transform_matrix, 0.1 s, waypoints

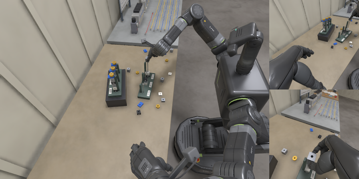R 540 -175 194, 42 -3 -91, -6 -100 1, 10, tips 15 28 124, 15 61 125, 7 44 63, -10 42 56, -22 42 51. L 436 484 335, -22 -37 -90, -87 50 0, 96, tips 15 12 123, 21 -106 124, 4 -106 125, -13 -107 122, -28 -104 102. Base. Camera 432 637 871, 17 -61 -77, -98 -18 -8
right matrix: 0.904 -0.064 0.423 0.540 -0.055 -0.998 -0.033 -0.175 0.424 0.006 -0.906 0.194; gripper: 0.010; thumb: 0.015 0.028 0.124; index: 0.015 0.061 0.125; middle: 0.007 0.044 0.063; ring: -0.010 0.042 0.056; little: -0.022 0.042 0.051
left matrix: -0.451 -0.866 -0.215 0.436 -0.784 0.500 -0.367 0.484 0.426 0.003 -0.905 0.335; gripper: 0.096; thumb: 0.015 0.012 0.123; index: 0.021 -0.106 0.124; middle: 0.004 -0.106 0.125; ring: -0.013 -0.107 0.122; little: -0.028 -0.104 0.102
base: 0.000 0.000 0.000

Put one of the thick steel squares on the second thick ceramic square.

right matrix: 0.904 -0.064 0.423 0.540 -0.055 -0.998 -0.033 -0.176 0.424 0.006 -0.906 0.187; gripper: 0.000; thumb: 0.017 0.043 0.120; index: 0.018 0.047 0.120; middle: 0.007 0.045 0.063; little: -0.021 0.041 0.051
left matrix: -0.445 -0.871 -0.209 0.436 -0.793 0.492 -0.360 0.484 0.416 0.005 -0.909 0.335
